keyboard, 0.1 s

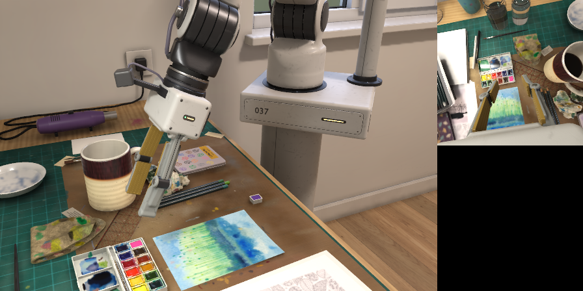R -121 350 548, -38 90 -19, -45 0 89, 61. Camera 452, 0 44 90, 100 0 0

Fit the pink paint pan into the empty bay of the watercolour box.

esc
